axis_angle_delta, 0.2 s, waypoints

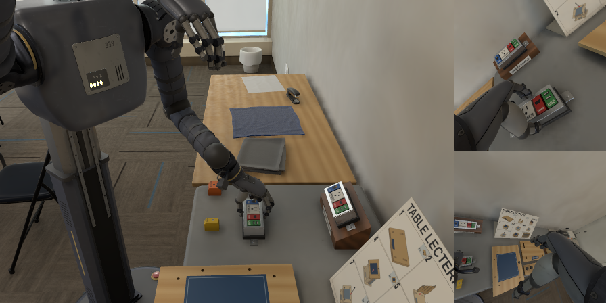R 369 47 1310, 0 0 -100, 100 0 0, 96, tips 15 -12 123, 21 106 124, 4 106 125, -13 107 122, -28 104 102. L 370 253 782, 0 1 -100, -80 -60 0, 51, tips 14 -13 124, 23 -79 125, 6 -79 125, -11 -43 56, -22 -42 51. Base. Camera 869 -493 1517, -54 68 -50, 79 61 -2

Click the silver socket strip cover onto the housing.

right position: 0.1 0.0 0.1
left position: 0.0 0.0 0.4; rotation: 0.43 0.83 -0.36 0.2; gripper: 3.6; thumb: 0.1 -1.2 -0.1; index: 0.0 0.6 0.0; middle: 0.0 0.6 -0.1; ring: 0.1 0.1 0.0; little: 0.1 0.1 0.1
base: 0.0 0.0 0.0
